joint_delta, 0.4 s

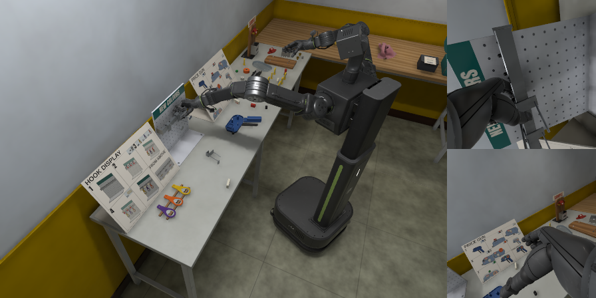R joints 120 45 -83 134 -112 70 -35, 432 -8 403, 28 79 -54, 93 -37 -8, 81, tips 13 -10 103, 18 89 104, 3 90 105, -11 90 102, -24 88 86. L joints -40 130 1 84 40 -45 49, 553 644 216, -8 86 -51, -99 -11 -4, 33, tips 13 -28 106, 16 -72 105, 3 -75 105, -7 -28 56, -17 -29 51. Torso joints 671. Base. Camera -505 1230 1154, 55 -45 -70, -64 -77 0

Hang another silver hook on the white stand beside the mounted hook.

R500499500499500500500500 L497501498502499500497501t497501499i502501500m500503500r500500500l501500500 B500500500
